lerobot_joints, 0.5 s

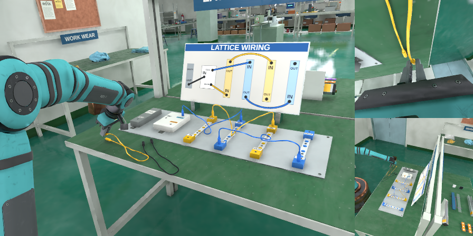R joints -13 12 101 40 58 -86, 764 282 54, 11 59 -80, -98 18 0, 10. Camera -28 -393 503, 85 36 -39, 35 -93 -9
{"j1.pos": -12.6, "j2.pos": 12.1, "j3.pos": 100.7, "j4.pos": 40.2, "j5.pos": 58.1, "j6.pos": -86.0, "grip.pos": 9}

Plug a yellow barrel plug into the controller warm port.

{"j1.pos": -12.6, "j2.pos": 17.0, "j3.pos": 87.0, "j4.pos": 14.0, "j5.pos": 72.3, "j6.pos": -78.0, "grip.pos": 0}
